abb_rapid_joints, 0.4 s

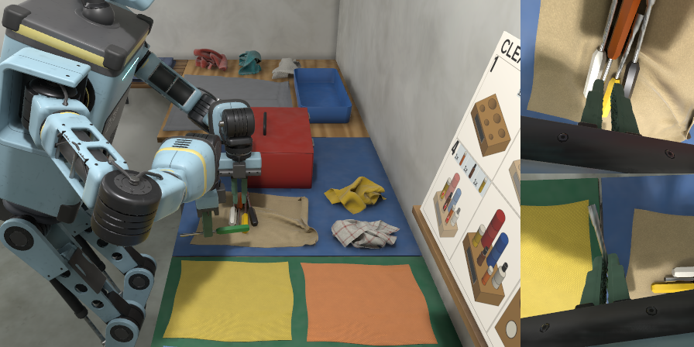R joints 95 56 -93 133 -110 84 67, 347 -220 71, 1 -1 -100, -20 98 -1, 5. L joints 71 1 -63 94 -133 107 168, 415 -61 60, 0 -8 -100, 100 7 -1, 11. Torso joints 434. Base. Camera 473 -1208 769, 0 87 -48, 100 0 0
T_ROB_R: MoveAbsJ [95.3,56.0,-92.8,133.0,-110.4,84.4,66.7], vmax, fine, tool0;
T_ROB_R: g_MoveTo 4.6;
T_ROB_L: MoveAbsJ [71.4,1.2,-63.5,94.0,-132.6,106.8,168.2], vmax, fine, tool0;
T_ROB_L: g_MoveTo 10.8;
Set_torso [434.0];
Set_base [0.0,0.0,0.0];

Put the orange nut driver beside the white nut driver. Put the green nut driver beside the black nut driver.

T_ROB_R: MoveAbsJ [95.6,55.8,-92.8,132.3,-110.1,84.1,62.9], vmax, fine, tool0;
T_ROB_R: g_MoveTo 0.0;
T_ROB_L: MoveAbsJ [74.0,3.7,-66.0,98.4,-128.0,108.5,156.9], vmax, fine, tool0;
T_ROB_L: g_MoveTo 13.8;
Set_base [0.1,0.1,0.0];
